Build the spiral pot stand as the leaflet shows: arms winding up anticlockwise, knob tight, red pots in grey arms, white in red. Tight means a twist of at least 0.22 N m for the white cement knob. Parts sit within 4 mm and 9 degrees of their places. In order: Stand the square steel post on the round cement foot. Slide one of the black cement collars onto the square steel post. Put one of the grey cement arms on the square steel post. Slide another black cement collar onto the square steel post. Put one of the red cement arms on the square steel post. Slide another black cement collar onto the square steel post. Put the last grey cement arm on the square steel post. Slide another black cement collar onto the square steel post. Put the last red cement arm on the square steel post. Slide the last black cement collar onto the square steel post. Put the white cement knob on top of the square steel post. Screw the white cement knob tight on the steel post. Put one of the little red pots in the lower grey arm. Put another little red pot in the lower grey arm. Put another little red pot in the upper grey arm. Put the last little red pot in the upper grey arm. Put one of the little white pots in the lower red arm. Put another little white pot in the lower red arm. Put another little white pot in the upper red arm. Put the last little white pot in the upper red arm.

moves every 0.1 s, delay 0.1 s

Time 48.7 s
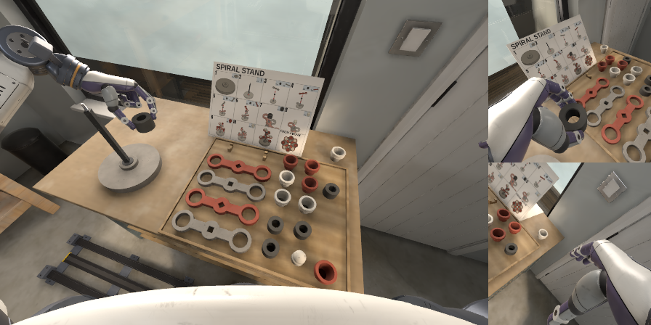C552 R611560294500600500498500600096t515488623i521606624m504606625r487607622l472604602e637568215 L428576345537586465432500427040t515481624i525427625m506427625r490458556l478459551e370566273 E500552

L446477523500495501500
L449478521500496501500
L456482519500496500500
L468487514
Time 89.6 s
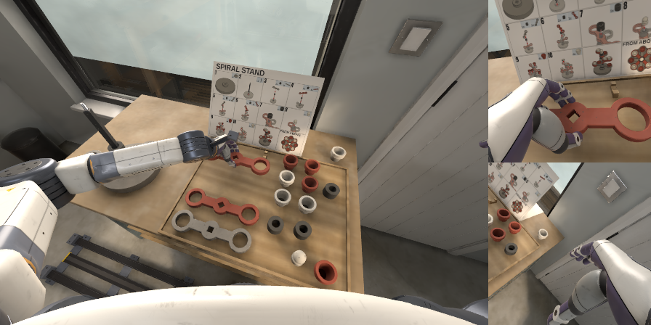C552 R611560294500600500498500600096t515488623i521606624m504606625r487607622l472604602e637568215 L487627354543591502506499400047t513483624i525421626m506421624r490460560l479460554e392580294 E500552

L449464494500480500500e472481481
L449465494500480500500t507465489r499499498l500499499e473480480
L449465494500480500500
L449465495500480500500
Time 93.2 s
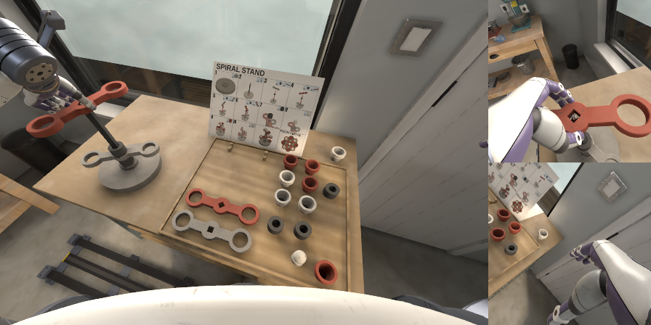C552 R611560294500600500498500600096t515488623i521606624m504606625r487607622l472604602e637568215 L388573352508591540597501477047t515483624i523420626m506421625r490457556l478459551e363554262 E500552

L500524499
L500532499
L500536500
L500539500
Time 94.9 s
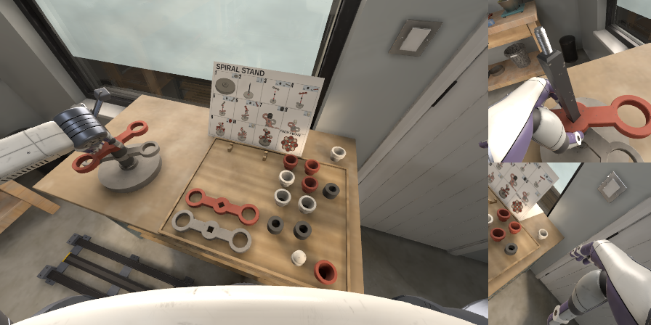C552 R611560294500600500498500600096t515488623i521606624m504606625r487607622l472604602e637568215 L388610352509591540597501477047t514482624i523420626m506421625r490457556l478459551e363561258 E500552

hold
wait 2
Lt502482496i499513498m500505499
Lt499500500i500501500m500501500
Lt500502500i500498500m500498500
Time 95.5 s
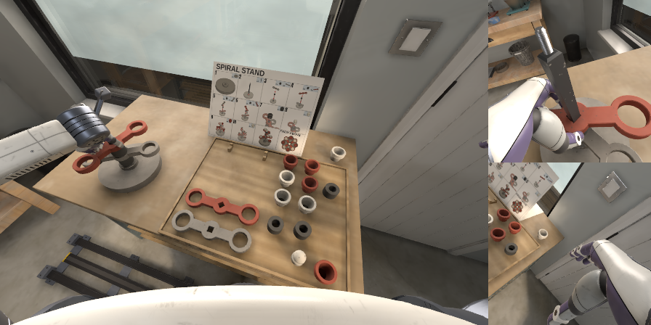C552 R611560294500600500498500600096t515488623i521606624m504606625r487607622l472604602e637568215 L388610352507591541598501481048t514483624i524420626m506421625r490457556l478459551e363562260 E500552

Lt500504500i499496500m500496500
Lt501512499i499490499m500489500r500501502l500501501
Lt501514499i500489499m500488500r500503503l500501504
Lt501508500i501495500m500495500r500502506l500501503
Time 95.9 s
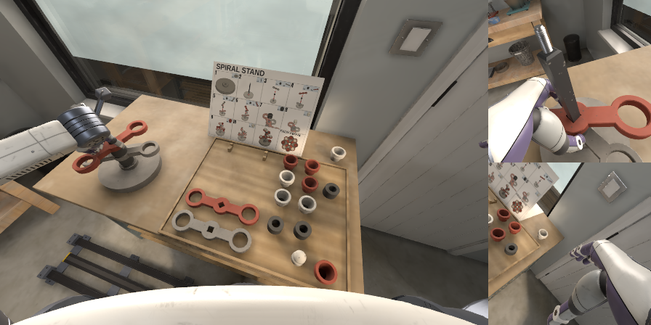C552 R611560294500600500498500600096t515488623i521606624m504606625r487607622l472604602e637568215 L388611352507591541598501481068t515494624i523411625m506411625r490459558l478459552e363562259 E500552

Lt500501500i501501500m500501500r500501504l501501506
Lt500498501r500500503l501501504
Lr500500502l501501504
Lr500500502
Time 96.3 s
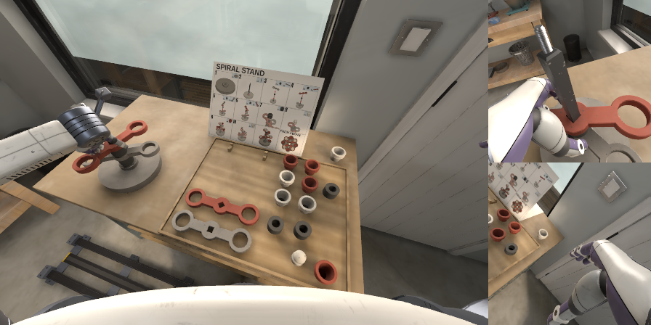C552 R611560294500600500498500600096t515488623i521606624m504606625r487607622l472604602e637568215 L388611352507591541598501481069t515495624i524412625m506412625r490460562l479461558e363562260 E500552

L500499500r500500502
L501494495r500500502l500500501
L503485486r500500502
L505477478r500500502
L507473473
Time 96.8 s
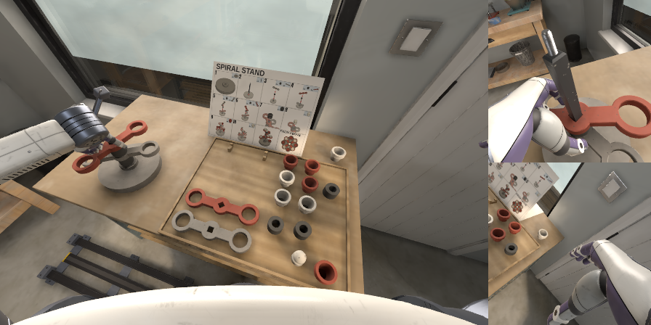C552 R611560294500600500498500600096t515488623i521606624m504606625r487607622l472604602e637568215 L389608350507591541598501481068t515495625i524412625m506412625r490460565l479461559e363561258 E500552

L515474474500504500500
L526478477500509500500
L537486485500514499500
L545497495500518499500
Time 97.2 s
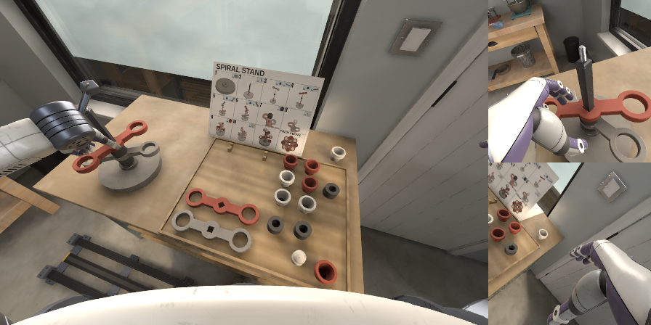C552 R611560294500600500498500600096t515488623i521606624m504606625r487607622l472604602e637568215 L394599341508591541597501477068t515495625i524412625m506412625r490460566l479461560e361557253 E500552

L549506502500520499500
L551510506500521499500e506507519
L550510507500521498500
L550509507500522498500
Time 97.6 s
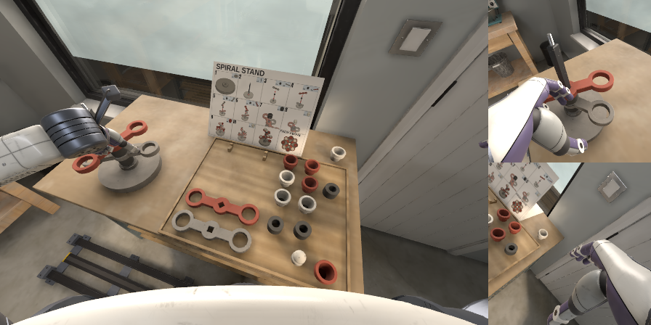C552 R611560294500600500498500600096t515488623i521606624m504606625r487607622l472604602e637568215 L413599340519591538589500454068t515495625i524412625m506412625r490460566l479461560e362559257 E500552

L550509506500522498500
L550509504500521499500
L550510502500521499500
L549510500501521498500e512510519
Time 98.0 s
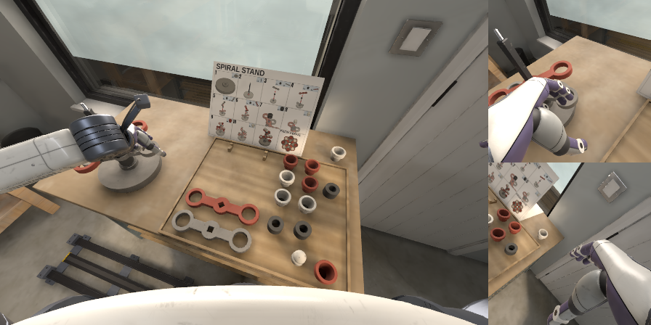C552 R611560294500600500498500600096t515488623i521606624m504606625r487607622l472604602e637568215 L432602343530590530573499431068t515495625i524412625m506412625r490460566l479461560e366563265 E500552

L549510496501521498500e510508517
L548509493501521498500
L548509489500521498500
L548509486500522498500
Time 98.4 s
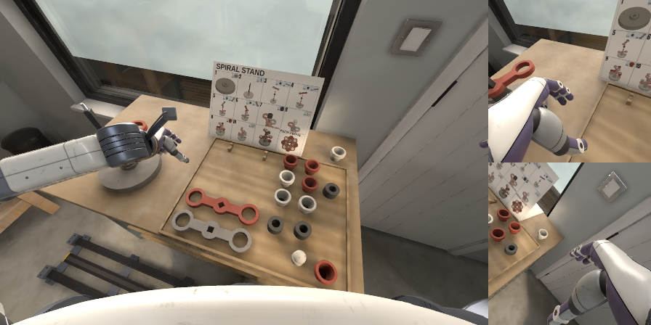C552 R611560294500600500498500600096t515488623i521606624m504606625r487607622l472604602e637568215 L451606342539590522551498414068t515495625i524412625m506412625r490460566l479461560e370567273 E500552

L547510481500522498500
L546510477500521499500e513509515
L546510473500521499500e514508516
L546509470501521498500
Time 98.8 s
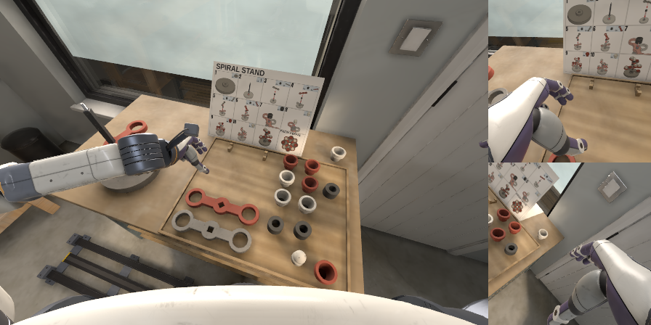C552 R611560294500600500498500600096t515488623i521606624m504606625r487607622l472604602e637568215 L469610335545589510525497403068t515495625i524412625m506412625r490460566l479461560e375571278 E500552

L546509468501521498500
L545509465500521498500
L545509465500521499500
L545510464500521498500e523513518
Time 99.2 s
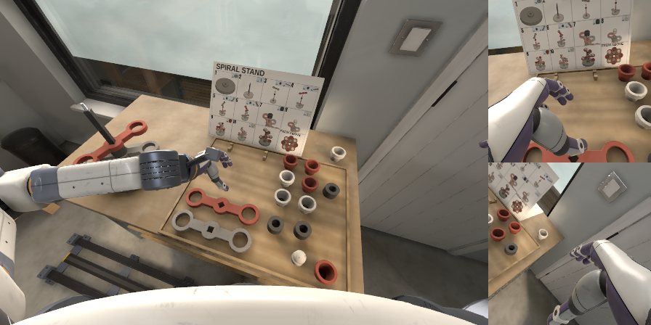C552 R611560294500600500498500600096t515488623i521606624m504606625r487607622l472604602e637568215 L487613323548588498498498400068t515495625i524412625m506412625r490460566l479461560e381576284 E500552

L545510465500521498500
L545509465500521498500
L545511466500520499500
L545515468500518499500
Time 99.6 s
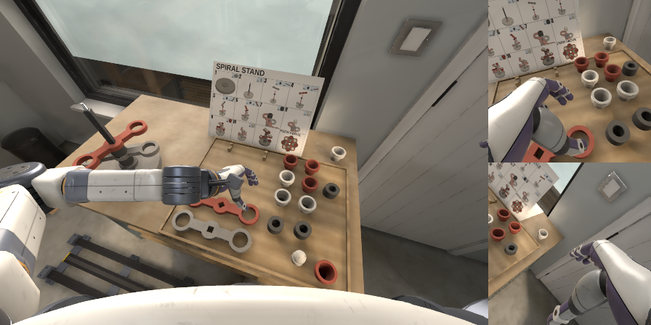C552 R611560294500600500498500600096t515488623i521606624m504606625r487607622l472604602e637568215 L504617309547587485471499404068t515495625i524412625m506412625r490460566l479461560e390581292 E500552

L540520475500513499500e535519513
L533522483e530520508
L521518491
L510511496
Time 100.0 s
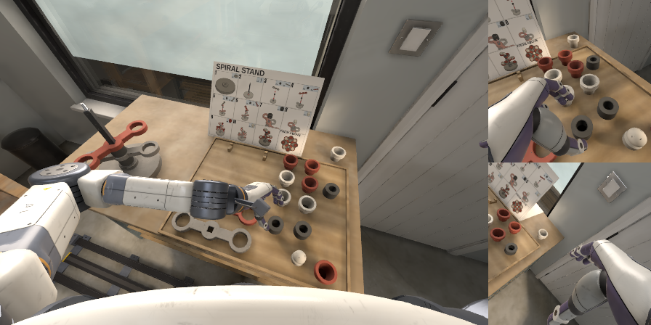C552 R611560294500600500498500600096t515488623i521606624m504606625r487607622l472604602e637568215 L520625299544587476454499411068t515495625i524412625m506412625r490460566l479461560e405590297 E500552

L502503499
hold
hold
L500509501t500501500i500501500
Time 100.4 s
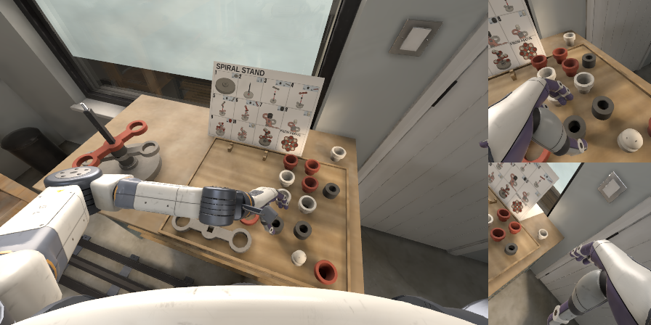C552 R611560294500600500498500600096t515488623i521606624m504606625r487607622l472604602e637568215 L522626298544586476454499411068t515495625i524412625m506412625r490460566l479461560e406591297 E500552

L500519501t500494500i500504500m500503500r500500499
L500527500t500498499i500502500m500502500r499500500
L499526499t500492500i500505500m500504500r500500499l500500499
L499523499t500501500i500499500m500500501r500500501l501500500
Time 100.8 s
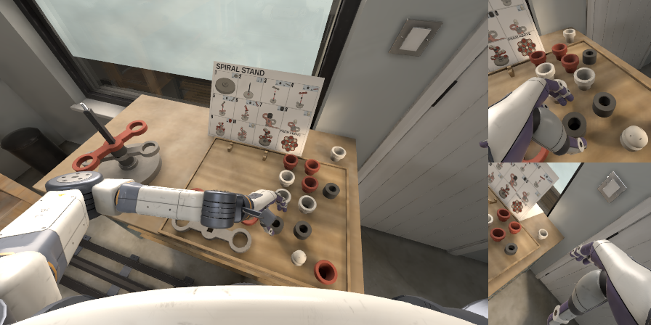C552 R611560294500600500498500600096t515488623i521606624m504606625r487607622l472604602e637568215 L522632298544586476454499411063t515492625i524414625m506414625r490460566l479461560e406594295 E500552

L500518500i500499500m500499500
L500511500l500500501e500502498
hold
hold
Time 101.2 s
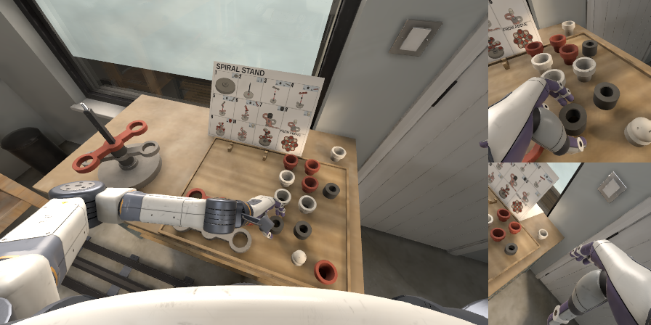C552 R611560294500600500498500600096t515488623i521606624m504606625r487607622l472604602e637568215 L522639298544586476454499411063t515492625i524414625m506414625r490460566l479461560e405598292 E500552

hold
Lt500495500i500506500m500505500
hold
Li500506500m500505500
Lt500496500i500505500m500505500
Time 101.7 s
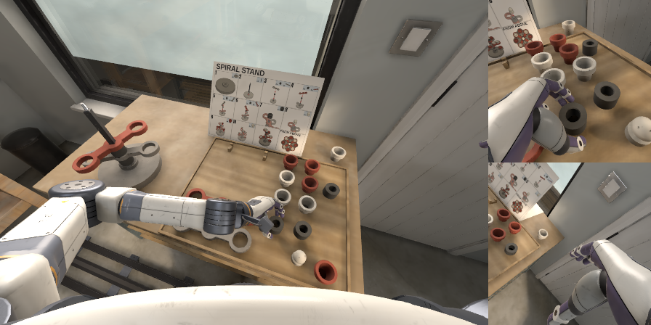C552 R611560294500600500498500600096t515488623i521606624m504606625r487607622l472604602e637568215 L522639298544586476454499411057t515489625i524418625m506417625r490460567l478461560e405597293 E500552

Lt500496500i500505500m500505500
Li500505500m500505500
Lt500496500i500505500m500505500
Lt500496500i500499500m500504500
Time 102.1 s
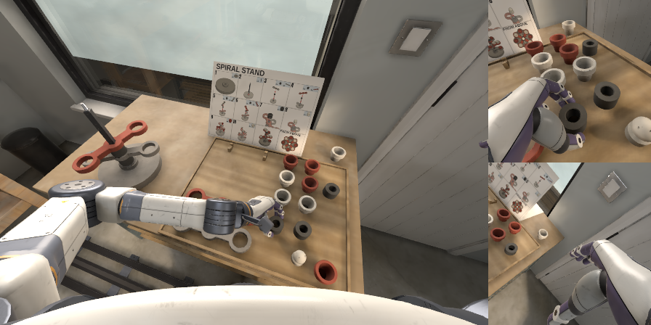C552 R611560294500600500498500600096t515488623i521606624m504606625r487607622l472604602e637568215 L522639298544586477454499411047t515485625i524423625m506423625r490460567l478461560e405597293 E500552

Lt500496500m500505500
Lt500499500i500501500m501500500
Lt501486497i499508499m500506498r500500498l501500498
Lt502473493i498515497m500512496r500500497l501500497
L500498500t503464489i498518496m499517494
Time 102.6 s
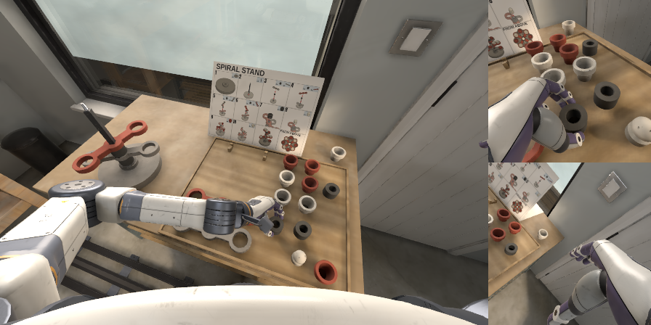C552 R611560294500600500498500600096t515488623i521606624m504606625r487607622l472604602e637568215 L522639298544586476454499411043t515483625i524425625m506425625r490460566l479461560e405597293 E500552

L498485502t503466490i498518496r500500497l501500497
L494471505t503466489i498520495m500518494r500500497
L482463514500501500500m500518494l501500498
L468463523500502500500t503465489i498519496r500500497l500500498
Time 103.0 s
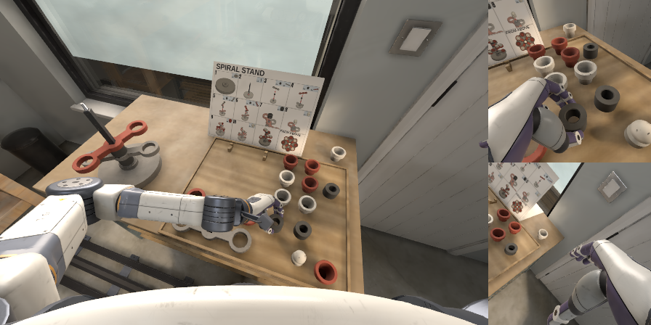C552 R611560294500600500498500600096t515488623i521606624m504606625r487607622l472604602e637568215 L521634299545586477454499411040t515481624i524426625m506426625r490460562l479461556e404595294 E500552

L458465531500502500500e456451497
L455465533500502500500r500500497l500500498e457448492
L456466532500502500500e460451487
L456466532499502500500r500499498l500499498e464453483
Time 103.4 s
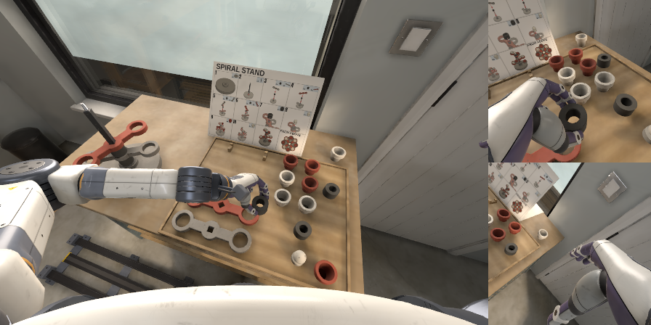C552 R611560294500600500498500600096t515488623i521606624m504606625r487607622l472604602e637568215 L507621308544587476452500412040t515481624i524426625m506426625r490460559l479461554e391578293 E500552

L456467532499502500500
L456467532500502500500
L455467532500502500500r499499499l500499499
L455468531500502500500
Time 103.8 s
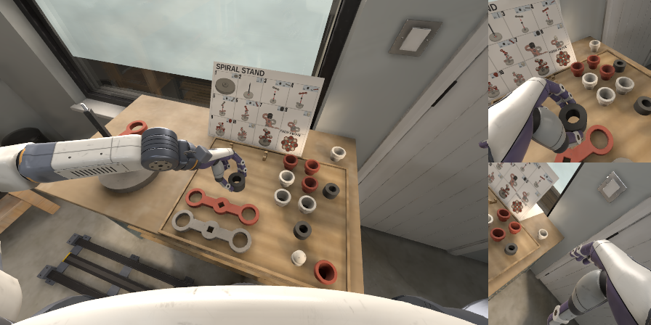C552 R611560294500600500498500600096t515488623i521606624m504606625r487607622l472604602e637568215 L490609320543587474450499413040t515481624i524426626m506426625r490459558l479460552e378562286 E500552

L455468530500502500500
L454469529500502500500t504465488r500499499l500499499
L452470528499502500500
L450471527499502500500
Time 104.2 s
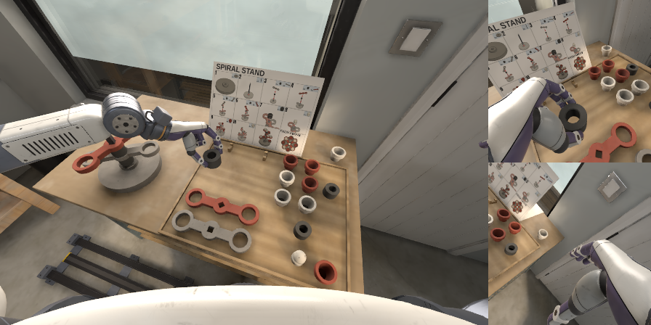C552 R611560294500600500498500600096t515488623i521606624m504606625r487607622l472604602e637568215 L473596331543587474448500415040t515481624i524426626m506426625r490459557l478459551e371555277 E500552

L449472525500503500500
L448473523500503500500
L446474521e494492490
L445475520500502500500
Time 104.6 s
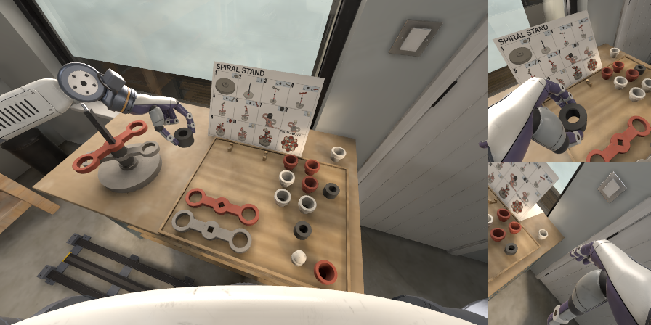C552 R611560294500600500498500600096t515488623i521606624m504606625r487607622l472604602e637568215 L451585342542586472445499416040t515481624i524426626m506426625r490458556l478458551e367552270 E500552

L444476519500502500500
L444478517500503500500
L443479517
L443479516500502501500
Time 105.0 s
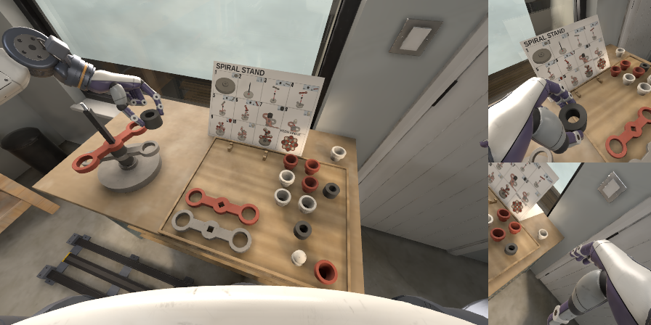C552 R611559294500600500498500600096t515488623i521606624m504606625r487607622l472604602e637568215 L432576348542586471443500418040t515481624i524426626m506426625r490458556l478458551e366551268 E500552

L442478517500502501500e506491511
L444478516500503500500e507489513
L450481515
L459485512500502500500
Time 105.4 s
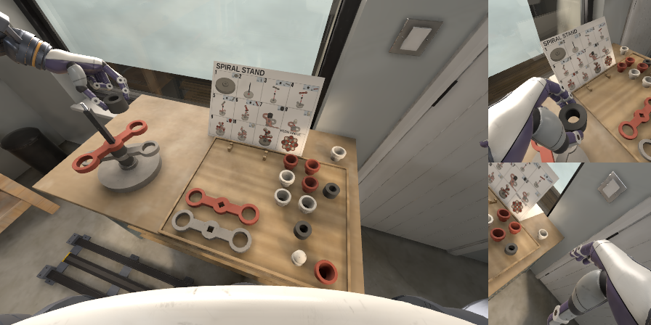C552 R611560294500600500498500600096t515488623i521606624m504606625r487607622l472604602e637568215 L410568353541586470441500419040t515481624i524426626m506426625r490458556l478458551e367548271 E500552

L474491507
L488495504t505465489i498519495r500499500
hold
hold
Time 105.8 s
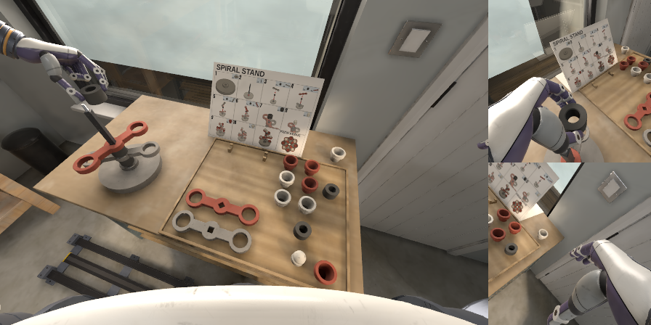C552 R611560294500600500498500600096t515488623i521606624m504606625r487607622l472604602e637568215 L398565356540586469439500420040t515481624i524426626m506426625r490458556l478458551e370547276 E500552

L500500500
hold
hold
L488500498
L476502495
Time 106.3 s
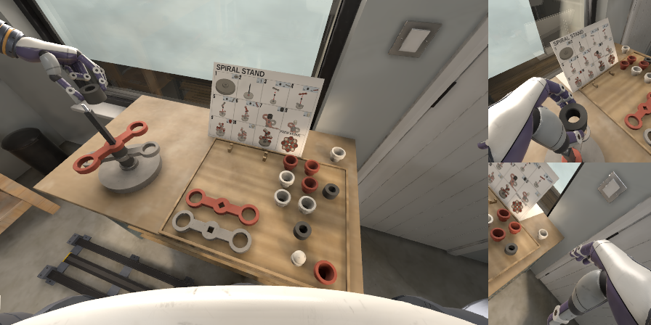C552 R611560294500600500498500600096t515488623i521606624m504606625r487607622l472604602e637568215 L398565356540586469439500420040t516481624i524426626m506427625r490457556l478458551e370547276 E500552

L469506494501500500500
L474512495
L485516497
L494518499
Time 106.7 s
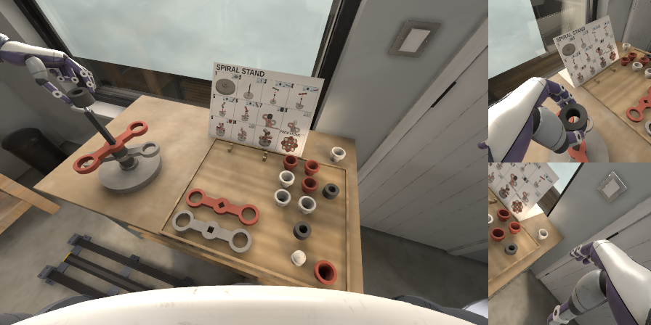C552 R611560294500600500498500600096t515488623i521606624m504606625r487607622l472604602e637568215 L389567355540587470439501420040t516481624i524426626m506427625r490457556l478458551e370548275 E500552

L500517500
L501515500
L500520500
L500527500
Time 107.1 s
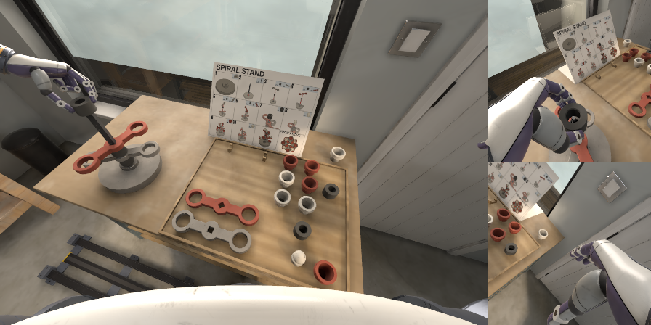C552 R611560294500600500498500600096t515488623i521606624m504606625r487607622l472604602e636568215 L388574354540587470439500421040t516481624i524426626m506427625r490457556l478458551e369550274 E500552

L500536500t502465489m499517495e497509495
L500540500
L500543500
L500542500
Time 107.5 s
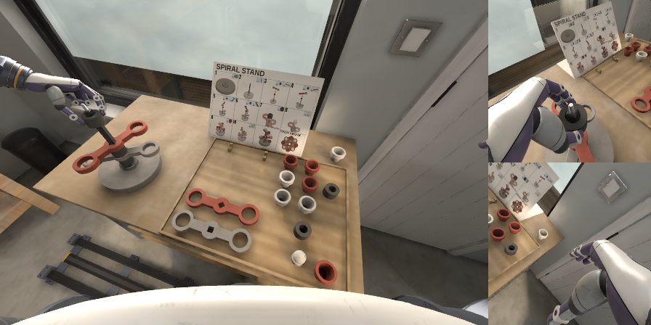C552 R611560294500600500498500600096t515488623i521606624m504606625r487607622l472604602e637568215 L388585354540587470439500421040t515481624i524426626m505427625r490457556l478458551e368553273 E500552

L500539500
L500533500
L500524500
L500516500
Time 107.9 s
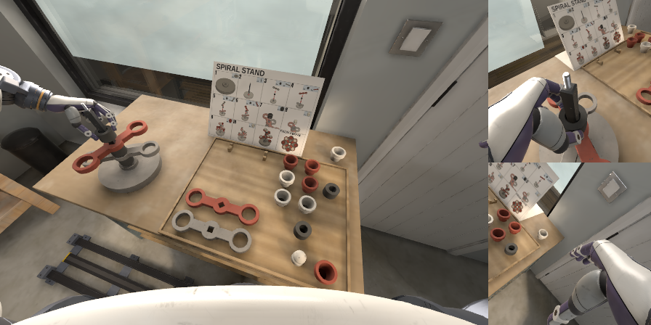C552 R611560294500600500498500600096t515488623i521606624m504606625r487607622l472604602e637568215 L388600354540587470439500421040t515481624i524426626m505426625r490457556l478458551e368558272 E500552

L500508500
hold
hold
hold
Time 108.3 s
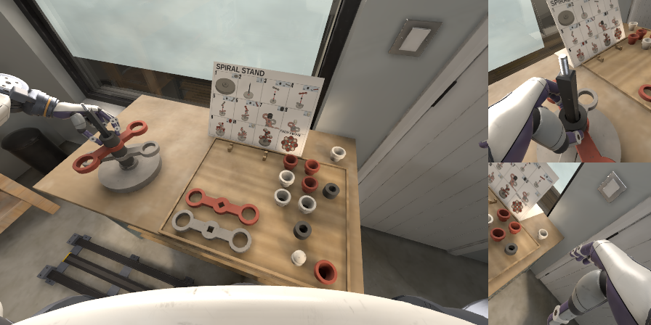C552 R611560294500600500498500600096t515488623i521606624m504606625r487607622l472604602e637568215 L387604355540587470439501420040t515481624i524426625m505427625r490457556l478458551e368560273 E500552

Lt502473493i498515496m500513496
Lt501491499i499505499m500505499
Lt500501500i500499500m500499500
Lt500503500i500497500m500497500
Lt500504499i500495500m500495500
Lt500515500i500483500m500483500r500501502l500502504
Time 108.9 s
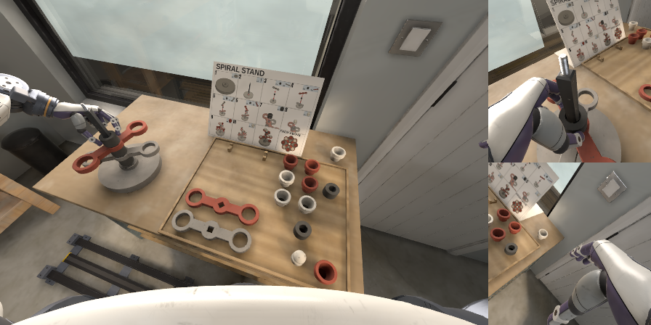C552 R611560294500600500498500600096t515488623i521606624m504606625r487607622l472604602e637568215 L387604354540587470439501421045t515484624i524424625m505424625r490457556l478458551e369560272 E500552

Li500486500m501485500r500502506l500501503
Lt500509500i500491500m501491500r500501504l501502506
Lt500501500r500501503
Lr500500502l500500503
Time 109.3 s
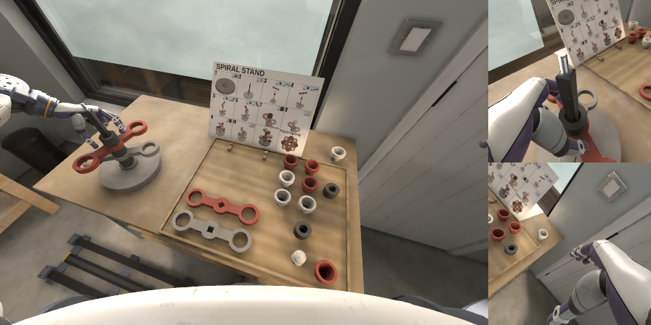C552 R611560294500600500498500600096t515488623i521606624m504606625r487607622l472604602e637568215 L388604354540587470439500421072t515497624i524410626m506410625r490459561l479460556e369560272 E500552

Ll500500502
Lr500500502l500500502
L500499500r500500502
Lr500500502
L499497501r500500502l501500501
L493490507
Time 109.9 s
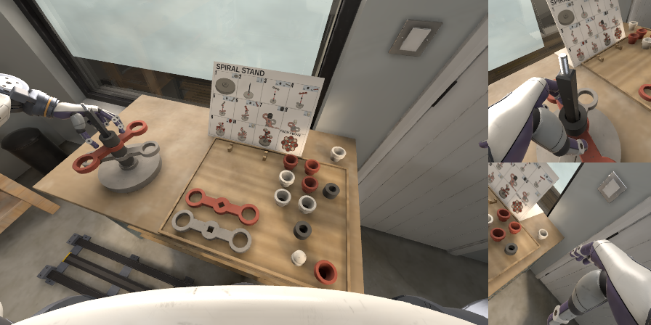C552 R611560294500600500498500600096t515488623i521606624m504606625r487607622l472604602e637568215 L388604354540587470439500420071t515496624i524410626m506411625r490459564l478461559e369560272 E500552

L487481514
L483473520r500501501
L484469520500501500500
L490461512500506500500
